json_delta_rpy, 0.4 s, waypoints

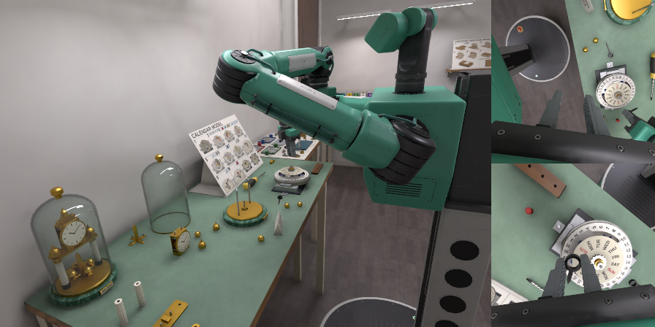R 467 -236 980, -9 -9 -99, -72 69 0, 22. L 314 -37 1161, 0 0 -100, 92 -38 0, 32. Base. Camera 108 936 1383, 42 -84 -34, -90 -43 -7

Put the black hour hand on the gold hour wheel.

{"right": {"position": {"x": -11.3, "y": 36.2, "z": 8.8}, "rotation": {"roll": 0.5, "pitch": 0.2, "yaw": 30.3}, "grip": 0.00}, "left": {"position": {"x": 0.1, "y": -0.2, "z": 0.1}}, "base": {"forward": 0.0, "left": -0.1, "turn_left": 0.0}}
